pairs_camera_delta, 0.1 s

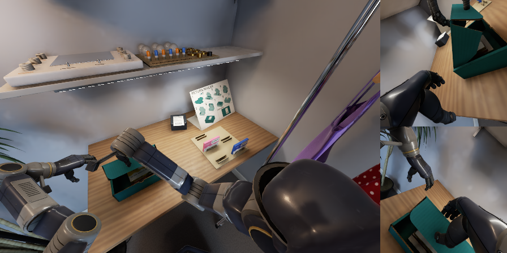R -284 146 550, -7 72 69, -74 -50 45, 45, tips 14 17 124, 21 77 125, 4 76 125, -12 77 122, -27 79 109. L -497 217 607, -5 62 78, -55 64 -54, 76, tips 15 -2 125, 21 -92 126, 4 -93 125, -13 -93 121, -27 -94 107. Base. Camera 651, 0 -77 -64

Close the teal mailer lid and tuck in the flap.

R: position x=+1 y=+5 z=+1 rotation rx=+0.3 ry=-0.2 rz=+0.2 grip=-2 thumb thumb_x=+0 thumb_y=+2 thumb_z=+0 index index_x=+1 index_y=+0 index_z=+0 middle middle_x=+0 middle_y=+0 middle_z=+0 ring ring_x=+0 ring_y=+0 ring_z=+0 little little_x=-1 little_y=+1 little_z=+0 | L: position x=+11 y=-6 z=+25 rotation rx=-0.5 ry=+3.9 rz=+6.7 grip=+1 thumb thumb_x=+0 thumb_y=+1 thumb_z=+0 index index_x=+0 index_y=+0 index_z=+0 middle middle_x=+0 middle_y=+0 middle_z=+0 ring ring_x=+0 ring_y=+0 ring_z=+0 little little_x=+0 little_y=+0 little_z=+0 | base forward=+0 left=+0 turn_left=+0.0
